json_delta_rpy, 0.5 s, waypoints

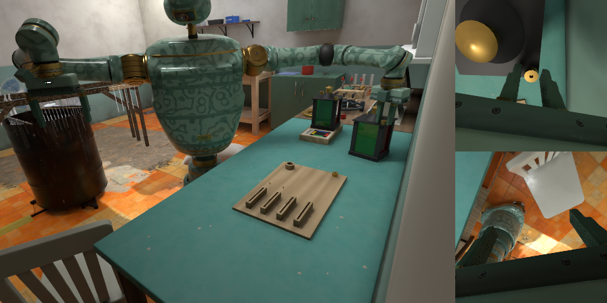R 403 -395 293, 0 0 -100, 0 -100 0, 110. L 373 646 168, 0 0 -100, 94 34 0, 29. Base. Camera 1161 -57 477, -90 14 -41, 17 98 -6

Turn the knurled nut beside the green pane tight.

{"right": {"position": {"x": -0.1, "y": -0.2, "z": 0.0}}, "left": {"position": {"x": 0.1, "y": 0.2, "z": 0.5}, "rotation": {"roll": 0.0, "pitch": 0.0, "yaw": 29.4}, "grip": 0.00}, "base": {"forward": 0.1, "left": -0.1, "turn_left": 0.0}}
